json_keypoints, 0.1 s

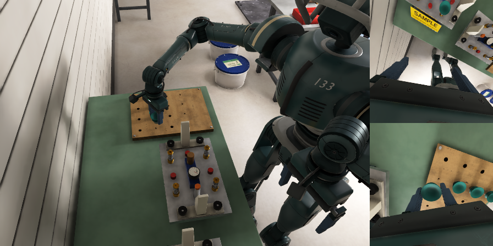R 433 -362 95, 0 -1 -100, 26 -96 1, 44. L 315 259 353, 0 0 -100, 0 -100 0, 110. Base. Camera 675 425 902, -30 -63 -72, -91 41 2
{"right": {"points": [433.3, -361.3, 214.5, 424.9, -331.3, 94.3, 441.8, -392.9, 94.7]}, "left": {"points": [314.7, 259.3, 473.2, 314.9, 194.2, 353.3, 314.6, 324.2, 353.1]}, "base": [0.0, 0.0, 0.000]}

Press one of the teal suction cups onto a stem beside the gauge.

{"right": {"points": [440.9, -318.9, 244.2, 432.9, -292.7, 124.0, 447.7, -346.6, 124.3]}, "left": {"points": [314.8, 259.5, 473.2, 315.0, 194.3, 353.3, 314.7, 324.3, 353.1]}, "base": [0.1, 0.0, 0.000]}
